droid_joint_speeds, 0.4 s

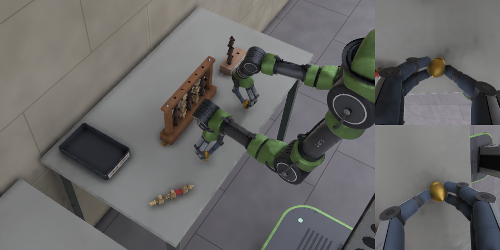R joints -10 9 79 -8 -64 -160, 519 -151 49, -26 3 -96, -96 13 26, 18, tips 0 -17 144, 12 18 146, -12 18 146. L joints -8 10 78 23 -94 74, 514 150 50, 11 25 -96, -40 -88 -27, 18, tips 0 17 143, 12 -18 145, -12 -18 145. Torso joints 760. Base. Camera 9 1022 1481, 35 -52 -78, -83 -56 0

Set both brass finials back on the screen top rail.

[0.00, 0.01, 0.02, 0.00, -0.03, -0.01, 0.97, 0.000, 0.000, 0.000, 0.000, 0.000, 0.000, 0.000, 0.000, 0.000, 0.00, 0.00, 0.02, 0.00, -0.02, 0.01, 0.97, 0.000, 0.000, 0.000, 0.000, 0.000, 0.000, 0.000, 0.000, 0.000, 0.090, 0.000, 0.000, 0.000]
